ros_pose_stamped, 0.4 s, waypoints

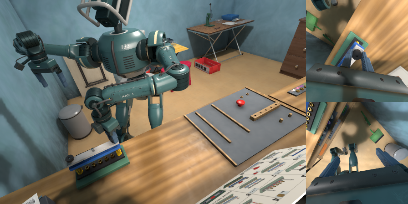R 329 -255 310, 0 0 -100, 0 -100 0, 110. L 486 72 142, -1 0 -100, 49 87 0, 27. Base. Camera 842 384 623, -76 -24 -60, -20 97 -13
right_pose: {position: {x: 0.3292, y: -0.2548, z: 0.3103}, orientation: {x: 1.000, y: 0.000, z: 0.000, w: 0.000}}
right_gripper: {position: 0.1100}
left_pose: {position: {x: 0.4860, y: 0.0724, z: 0.1421}, orientation: {x: -0.251, y: -0.968, z: 0.002, w: 0.004}}
left_gripper: {position: 0.0273}
base: {forward: 0.0000, left: 0.0000, turn_left: 0.000}

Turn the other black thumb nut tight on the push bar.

right_pose: {position: {x: 0.3293, y: -0.2547, z: 0.3100}, orientation: {x: 1.000, y: 0.000, z: 0.000, w: 0.000}}
left_pose: {position: {x: 0.4867, y: 0.0730, z: 0.1425}, orientation: {x: 0.003, y: -1.000, z: 0.002, w: 0.003}}
left_gripper: {position: 0.0423}
base: {forward: 0.0001, left: -0.0002, turn_left: 0.000}
